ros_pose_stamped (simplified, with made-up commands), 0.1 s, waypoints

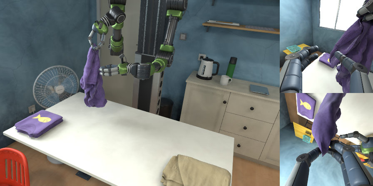R 539 -96 527, 50 0 -87, -46 85 -27, 0, tips 0 -7 146, 12 6 147, -12 3 147. L 590 -8 423, 50 -86 -12, -86 -50 0, 42, tips 0 30 146, 12 -29 147, -12 -29 147. Base. Camera 1487 611 798, -83 -36 -42, -42 90 7
right_pose: {position: {x: 0.5391, y: -0.0958, z: 0.5266}, orientation: {x: -0.269, y: 0.928, z: -0.071, w: 0.249}}
right_gripper: {position: 0.0000}
right_thumb: {thumb_x: 0.0000, thumb_y: -0.0071, thumb_z: 0.1455}
right_index: {index_x: 0.0115, index_y: 0.0057, index_z: 0.1466}
right_middle: {middle_x: -0.0115, middle_y: 0.0028, middle_z: 0.1467}
left_pose: {position: {x: 0.5896, y: -0.0083, z: 0.4226}, orientation: {x: 0.648, y: -0.372, z: 0.577, w: 0.330}}
left_gripper: {position: 0.0422}
left_thumb: {thumb_x: 0.0000, thumb_y: 0.0304, thumb_z: 0.1458}
left_index: {index_x: 0.0115, index_y: -0.0290, index_z: 0.1469}
left_middle: {middle_x: -0.0115, middle_y: -0.0287, middle_z: 0.1467}
base: {forward: 0.0000, left: 0.0000, turn_left: 0.000}

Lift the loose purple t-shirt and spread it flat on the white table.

right_pose: {position: {x: 0.5391, y: -0.0951, z: 0.5267}, orientation: {x: -0.265, y: 0.929, z: -0.074, w: 0.246}}
right_gripper: {position: 0.0005}
right_thumb: {thumb_x: 0.0000, thumb_y: 0.0200, thumb_z: 0.1290}
right_index: {index_x: 0.0115, index_y: -0.0147, index_z: 0.1352}
right_middle: {middle_x: -0.0115, middle_y: -0.0186, middle_z: 0.1349}
left_pose: {position: {x: 0.5884, y: -0.0530, z: 0.4176}, orientation: {x: 0.648, y: -0.372, z: 0.577, w: 0.330}}
left_gripper: {position: 0.0423}
left_thumb: {thumb_x: 0.0000, thumb_y: 0.0306, thumb_z: 0.1459}
left_index: {index_x: 0.0115, index_y: -0.0292, index_z: 0.1470}
left_middle: {middle_x: -0.0115, middle_y: -0.0287, middle_z: 0.1471}
base: {forward: 0.0000, left: -0.0002, turn_left: 0.000}
